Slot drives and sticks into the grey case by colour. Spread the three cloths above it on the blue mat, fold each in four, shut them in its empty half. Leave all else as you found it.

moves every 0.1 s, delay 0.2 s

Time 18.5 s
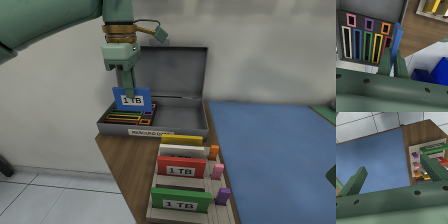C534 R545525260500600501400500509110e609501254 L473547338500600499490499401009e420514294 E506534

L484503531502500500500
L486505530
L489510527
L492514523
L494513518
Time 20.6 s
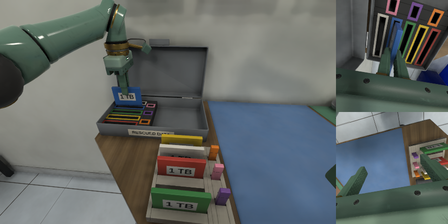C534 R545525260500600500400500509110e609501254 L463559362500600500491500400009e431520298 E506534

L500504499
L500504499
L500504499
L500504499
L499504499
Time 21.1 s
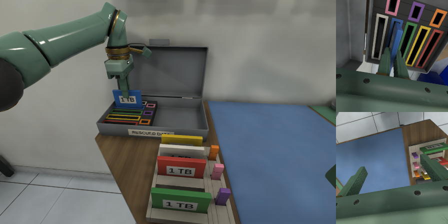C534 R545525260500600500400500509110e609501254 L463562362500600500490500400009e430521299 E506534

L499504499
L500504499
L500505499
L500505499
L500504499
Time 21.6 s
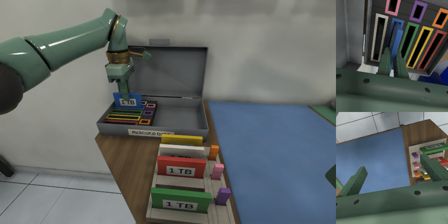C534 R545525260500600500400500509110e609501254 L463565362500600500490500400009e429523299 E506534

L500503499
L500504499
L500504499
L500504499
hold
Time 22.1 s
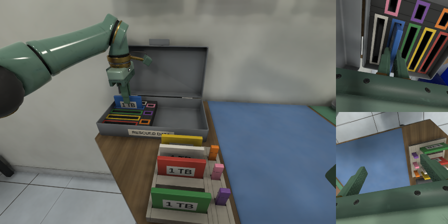C534 R545525260500600500400500509110e609501254 L463568362500600500490500400009e428525299 E506534

L500499499
hold
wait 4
L500499499500500500515
hold
hold
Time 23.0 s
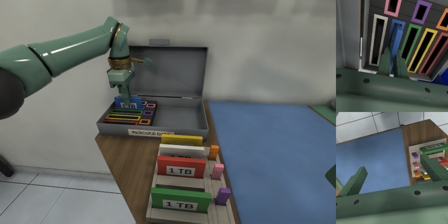C534 R545525260500600500400500509110e609501254 L463569362500600500490500400010e428525299 E506534

L499499500
hold
hold
L501488499
L501477498
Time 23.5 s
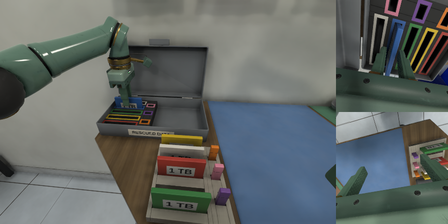C534 R545525260500600500400500509110e609501254 L463569362500600500490500400024e428525299 E506534

L502471495
L505472490
L511478479
L517486468
L521493466499500500500
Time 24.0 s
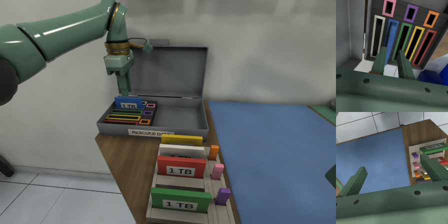C534 R545525260500600500400500509110e609501254 L466556357500600500491500400024e428517297 E506534

L524498467
L526500468
L527500469
L529500469
L529500470
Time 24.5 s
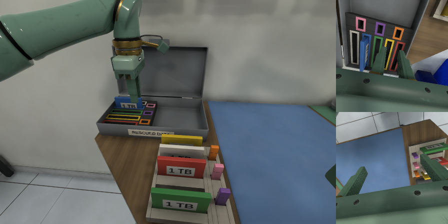C534 R545525260500600500400500509110e609501254 L479554339500600500491500400024e424517296 E506534

L529501470e511506504
L528501470
L528501469
L526500469
L524501470
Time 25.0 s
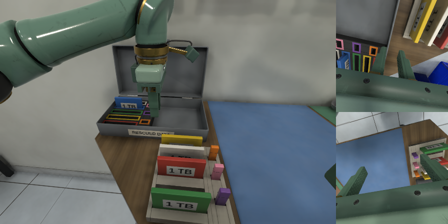C534 R545525260500600500400500509110e609501254 L495555323500600500491500400024e430519298 E506534

L521502470
L517506472
L514510474
L509511480499500500500
L506509485
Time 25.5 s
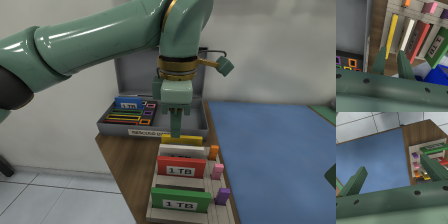C534 R545525260500600500400500509110e609501255 L505558308501600500491500400024e436521299 E506534

L503505492
L501501497500500500500
hold
hold
L499502500
L499505500
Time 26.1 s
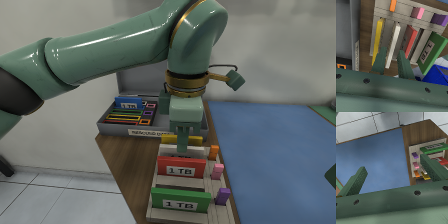C534 R545525260500600500400500509110e609501255 L507560304500600500491500400024e437523300 E506534

L500508500e501508502
L500510499e500509502
L499511499500500501500e500509502
L499510500
L500508500
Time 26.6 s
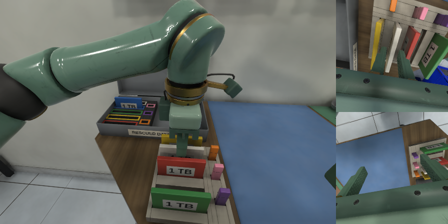C534 R545525260500600500400500509110e609501254 L507565304500600500491500400024e437527300 E506534

L500504499
L499502499
hold
hold
hold
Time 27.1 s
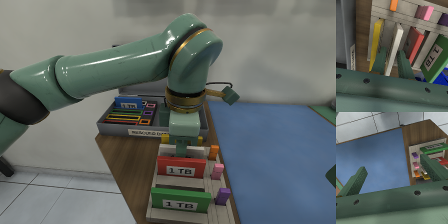C534 R545525260500600500400500509110e609501254 L507568304500600500491500400024e437529301 E506534

L500499499501500500476
hold
L500499499500500500500
hold
hold
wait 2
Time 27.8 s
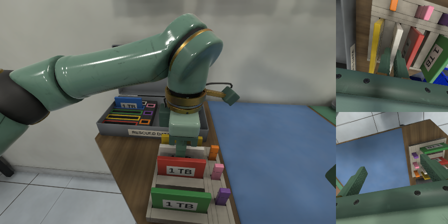C534 R545525260500600500400500509110e609501254 L507568304500600500491500400009e437529301 E506534

L500499500e499494499
Le496486497
L500492500
L500483499
L500473499
L500463499
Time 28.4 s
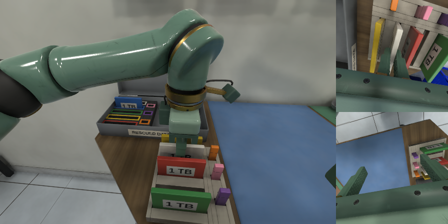C534 R545525260500600500400500509110e609501254 L507564304500600500491500400009e437523299 E506534

L499462501
L497467503500500499500
L491476512
L483486523
L478493531
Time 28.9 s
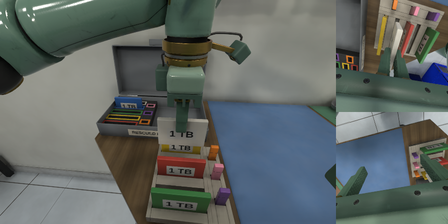C534 R545525260500600500400500509110e609501255 L505547307500600500491500400009e436511295 E506534

L475496534501500500500
L475497533502500500500
L475498531
L476499530502500500500
L476499530503500500500
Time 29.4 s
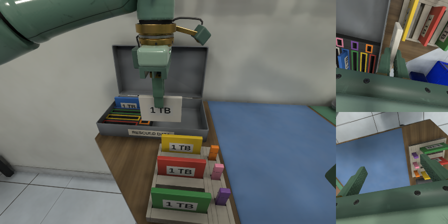C534 R545525260500600500400500509110e609501254 L492545324500600501491501400009e429509294 E506534

L475499530
L475499529502500500500
L476499529502500500500
L478499530502500500500
L479500531503500500500
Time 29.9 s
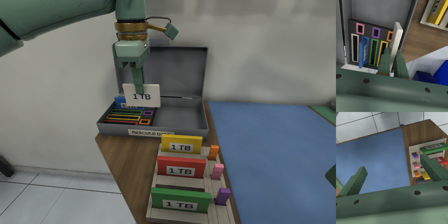C534 R545525260500600500400500509110e609501254 L478546341500600504491504401009e425509293 E506534

L479500531
L480500533502500500500
L482500535502500500500
L485501531
L491502523
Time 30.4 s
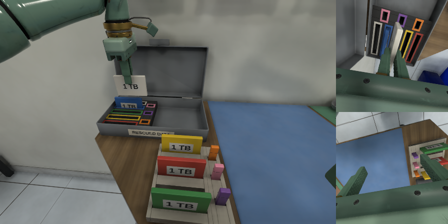C534 R545525260500600500400500509110e609501254 L467546360501600506490506401009e433511295 E506534

L494503518502500500500
L497511513
L499521508
L500524504
L500522501500500500500
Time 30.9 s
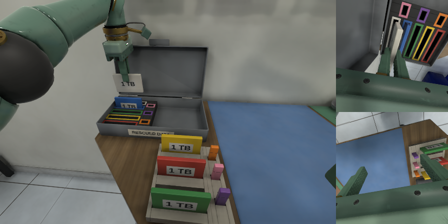C534 R545525260500600500400500509110e609501254 L463552369501600507490507401009e445516297 E506534

L501513499
L501504499
hold
L500499499
hold
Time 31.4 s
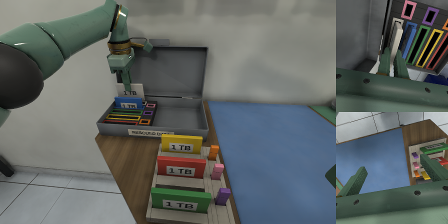C534 R545525260500600500400500509110e609501254 L464559369501600507490507401009e440519298 E506534

L499500499
L499502499
L499503499
L499504499499500500500
L500504499e500506501
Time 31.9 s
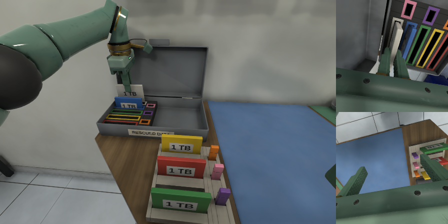C534 R545525260500600500400500509110e609501254 L463560369501600507490507401009e438519298 E506534

L501504499e498506502
L500504499
L500504499
L499504500499500500500
L499504500
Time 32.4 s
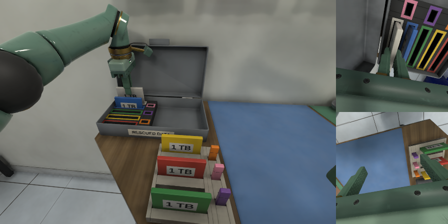C534 R545525260500600500400500509110e609501254 L463563369501600506490506401009e437522299 E506534

L500504500
L500504499
L500505499499500500500
L500505500
L501504500
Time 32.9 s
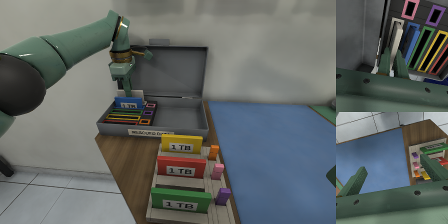C534 R545525260500600500400500509110e609501254 L463566369501600505490505401009e438523299 E506534

L500503499
L500504499
L499505500499500500500
L500504500
L500499499500500500500
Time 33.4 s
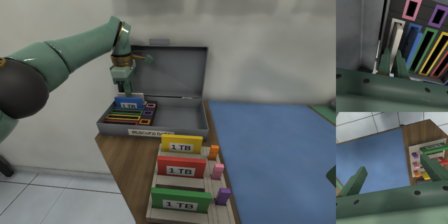C534 R545525260500600500400500509110e609501254 L463569370500600504490504401009e439525300 E506534

hold
hold
hold
hold
hold
L500499499500499500514
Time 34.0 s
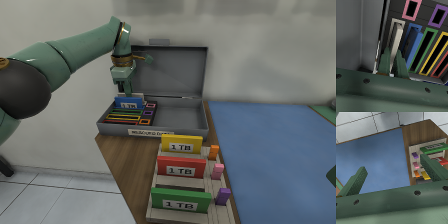C534 R545525260500600500400500509110e609501254 L463569369500600504490504401009e439525300 E506534

hold
L500499499500500500500
hold
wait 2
L500489499502500500500
L500478497504500500500
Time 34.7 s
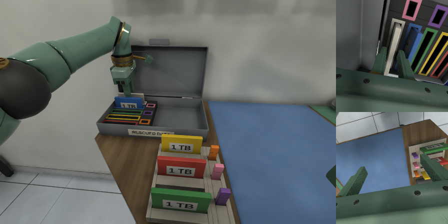C534 R545525260500600500400500509110e609501254 L463569369500600504490504401023e439525300 E506534

L502472489
L504473480500500500500
L510479469497500500500
L515487460496500500500
L516494458497500500500
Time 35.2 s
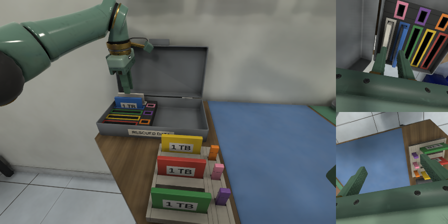C534 R545525260500600500400500509110e609501254 L466556361500600506490506401023e430517297 E506534

L517498460497500500500
L518500461
L520500462
L521500462
L522500462498500500500
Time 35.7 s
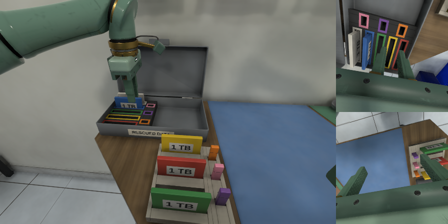C534 R545525260500600500400500509110e609501254 L476555340500600504490504401023e420515295 E506534

L522501462e504504503
L522501462e505504503
L522500461499500500500e509504504
L522500461498500500500
L522501461
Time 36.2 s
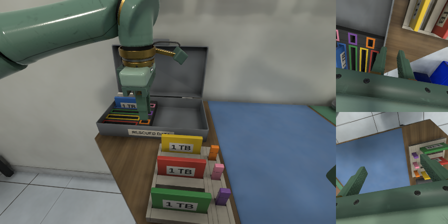C534 R545525260500600500400500509110e609501254 L487555320500600503491503400023e421516295 E506534

L521501462
L520500461499500500500
L518501461
L516502462
L514503462499500500500
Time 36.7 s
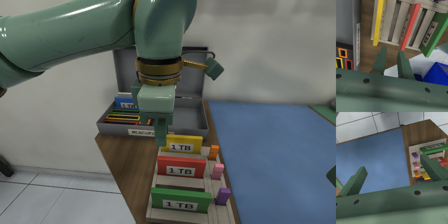C534 R545525260500600500400500509110e609501254 L498555299500600501491501400023e429518297 E506534

L511507465
L508510469
L506510475
L504508482e511511503
L502504491
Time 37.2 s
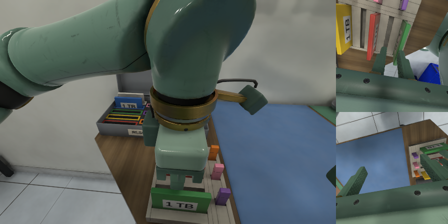C534 R545525260500600500400500509110e609501254 L504559281500600501491501400023e437521299 E506534

hold
hold
L500499499
L500500499500500501500
L500502499
L500504499
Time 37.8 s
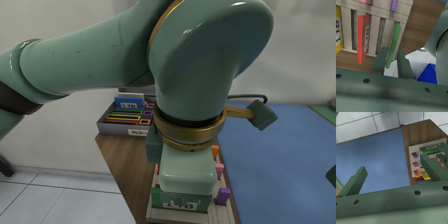C534 R545525260500600500400500509110e609501254 L505561279500600500491500400023e438523299 E506534

L499507500
L499510500
L500511499
L500510499
L500507499
